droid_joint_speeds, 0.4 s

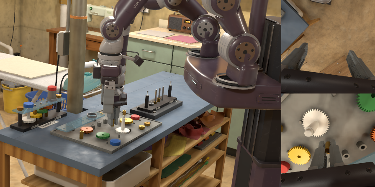R joints 18 51 39 88 3 3 42, 377 -289 38, 0 0 -100, 89 45 0, 13. L joints 1 28 11 107 0 34 -1, 445 193 275, 0 0 -100, 0 100 0, 94. Torso joints 890. Base. Camera 551 1513 712, -15 -95 -29, -99 13 8

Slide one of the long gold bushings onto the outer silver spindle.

[0.11, -0.59, -0.07, 0.46, -0.12, 0.22, 0.20, 1.00, 0.00, 0.00, 0.00, 0.00, 0.00, 0.00, 0.01, 0.00, 0.000, 0.000, 0.000, 0.000]
